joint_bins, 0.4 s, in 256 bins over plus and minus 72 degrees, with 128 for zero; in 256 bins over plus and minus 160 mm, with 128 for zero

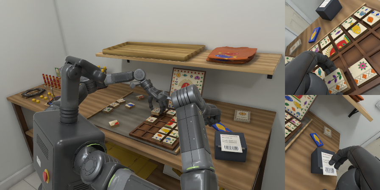R joints 144 82 -88 123 92 -81 34, 449 -323 1010, 17 3 -99, 97 17 17, 54, tips 15 12 124, 24 81 126, 6 82 125, -10 40 66, -22 39 59. L joints 115 38 -94 79 120 -62 -38, 610 118 862, 1 -3 -100, -28 96 -3, 44, tips 15 -17 124, 24 -75 125, 7 -75 125, -10 -42 56, -22 -42 51. Torso joints 124. Base. Camera -107 -731 1450, 54 74 -40, 78 -62 -9

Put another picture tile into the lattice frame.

128 128 128 128 128 128 128 143 128 128 128 128 128 128 128 128 128 128 128 128 128 128 128 124 128 128 129 126 130 126 76 128 129 128 128 128 128 128 127 129 128 128 128 128 128 128 128 128 128 128
